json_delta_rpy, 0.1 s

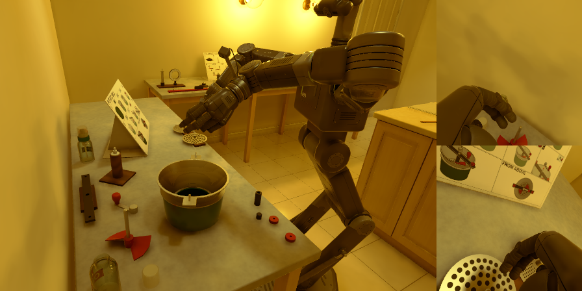R 501 -324 77, -1 0 -100, 86 -51 0, 27, tips 15 26 124, 24 68 126, 6 68 125, -10 40 67, -21 39 60. L 533 293 332, 74 -19 -64, -26 -97 0, 44, tips 15 -17 124, 24 -76 125, 6 -77 125, -10 -40 66, -22 -40 59. Base. Camera 537 963 584, -12 -90 -43, -99 10 5

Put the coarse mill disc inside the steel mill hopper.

{"left": {"position": {"x": -0.4, "y": -0.4, "z": -0.5}}}
